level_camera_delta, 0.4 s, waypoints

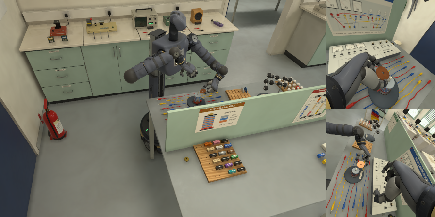R 204 889 1238, 1 99 11, 99 0 -13, 40, tips 15 9 116, 15 85 117, 7 43 74, -10 40 66, -22 39 60. L 358 1088 1324, -73 68 -3, -4 0 100, 29, tips 15 -16 124, 15 -75 125, 6 -44 64, -10 -43 57, -21 -41 53. Base. Camera 1238, 2 70 71, 100 -3 0

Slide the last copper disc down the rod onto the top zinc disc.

R500500500500500500501t500500500i500501501m500500500r500500500l500500500 L490504508499500515485t502492499i501507499m500500501r500500500l501500500 B500500500
